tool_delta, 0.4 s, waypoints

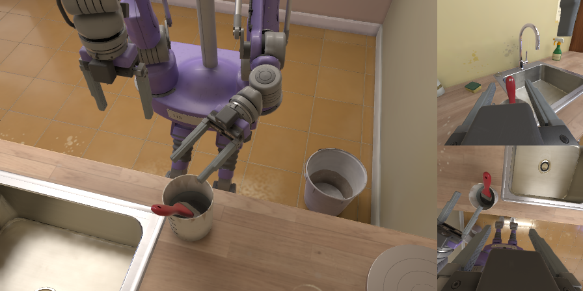R -173 516 478, 0 100 0, -97 0 23, 80. L -57 611 412, -65 18 -73, -75 0 67, 61. Camera 836, 0 80 60, 100 0 0

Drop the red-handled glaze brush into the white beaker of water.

R500500500 L512500470500501500519
